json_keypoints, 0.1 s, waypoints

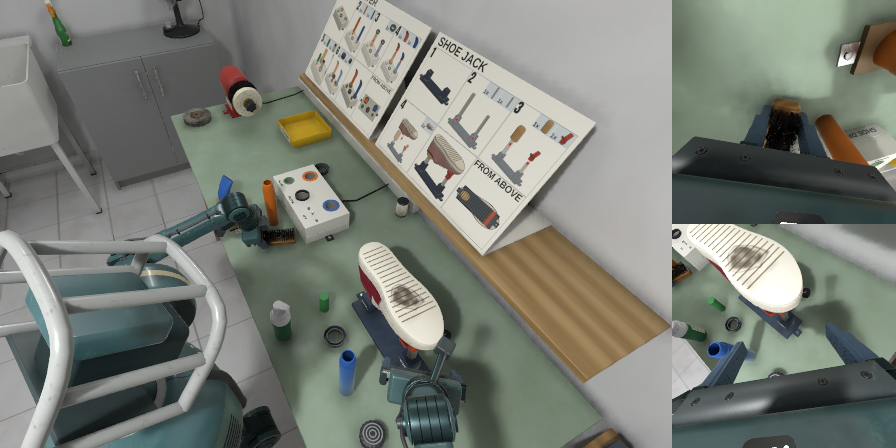R 471 -93 1021, 42 52 -74, 79 -61 1, 110. L 357 520 824, 30 18 -94, 31 91 28, 36. Base. Camera 188 -309 1749, 31 62 -72, 90 -44 0
{"right": {"points": [420.5, -155.5, 1109.7, 419.7, -52.8, 1019.9, 522.3, -132.7, 1021.8]}, "left": {"points": [320.8, 497.6, 936.2, 365.6, 545.1, 831.7, 348.0, 494.1, 816.1]}, "base": [0.0, 0.0, 0.000]}

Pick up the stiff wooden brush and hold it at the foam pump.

{"right": {"points": [416.0, -153.3, 1112.7, 431.1, -62.9, 1023.1, 502.1, -118.2, 1024.5]}, "left": {"points": [320.2, 497.0, 942.3, 363.7, 539.7, 836.3, 349.1, 497.8, 823.5]}, "base": [-0.3, -0.5, 0.000]}
